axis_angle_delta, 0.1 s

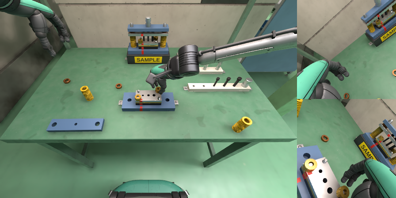R 498 -40 80, 3 -2 -100, 86 51 2, 30, tips 15 24 125, 24 69 126, 6 69 125, -10 41 65, -22 40 58. L 517 286 261, -1 0 -100, -100 0 1, 71, tips 15 -4 124, 24 -89 125, 6 -89 125, -10 -40 66, -21 -39 59. Base. Head 0 44. Camera 137 -1 463, 62 0 -78, 0 -100 0

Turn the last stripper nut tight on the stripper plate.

right position: 0.1 -0.1 -0.1; rotation: 0.00 0.00 1.00 14.0; thumb: 0.0 0.0 0.0; index: 0.0 -0.1 0.0; middle: 0.0 0.0 0.0; ring: 0.0 0.0 0.1; little: 0.1 0.0 0.1
left position: 0.0 0.1 -0.1; rotation: 0.17 0.96 0.24 0.1; gripper: 7.0; thumb: 0.0 0.0 0.0; index: 0.0 0.0 0.0; middle: 0.0 0.0 0.0; little: 0.0 0.0 -0.1
base: 0.0 0.0 0.0
